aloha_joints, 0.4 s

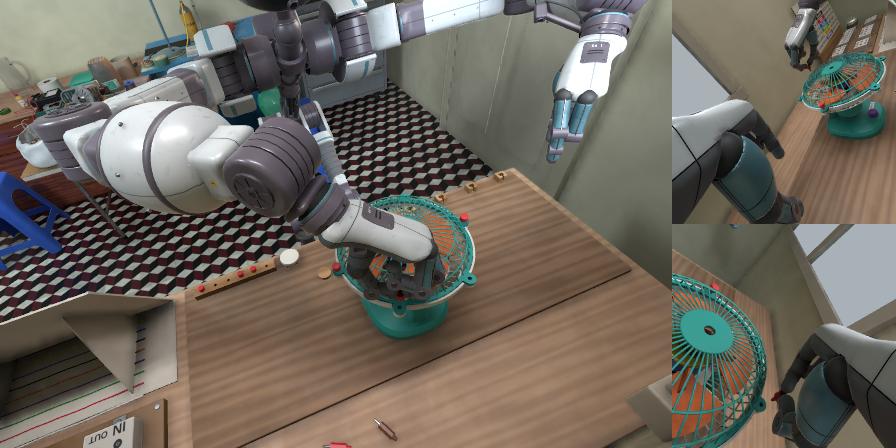R joints 141 35 -93 79 101 -52 -22, 933 -64 1032, 28 -3 -96, 45 88 11, 0, tips 24 44 133, 27 70 136, 8 55 79. L joints 149 67 -96 98 112 -57 -16, 782 320 1061, 12 -12 -99, -70 70 -17, 38, tips 22 -18 153, 22 -98 155, 9 -54 92. Torso joints 272. Base. Camera 1143 -181 1454, -67 14 -73, 35 93 -13
[2.595, 1.169, -1.683, 1.710, 1.958, -0.999, -0.272, 0.32, 0.022, -0.018, 0.153, 0.022, -0.098, 0.155, 0.009, -0.054, 0.092, 2.455, 0.606, -1.624, 1.384, 1.767, -0.902, -0.392, 0.00, 0.024, 0.044, 0.133, 0.027, 0.070, 0.136, 0.008, 0.055, 0.079, 0.272, 0.000, 0.000, 0.000]

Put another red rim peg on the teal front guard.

[2.594, 1.169, -1.683, 1.709, 1.960, -0.998, -0.274, 0.32, 0.022, -0.018, 0.153, 0.022, -0.098, 0.155, 0.009, -0.054, 0.093, 2.436, 0.610, -1.626, 1.396, 1.745, -0.881, -0.387, 0.00, 0.025, 0.048, 0.131, 0.028, 0.066, 0.134, 0.008, 0.055, 0.078, 0.272, 0.000, 0.000, 0.000]
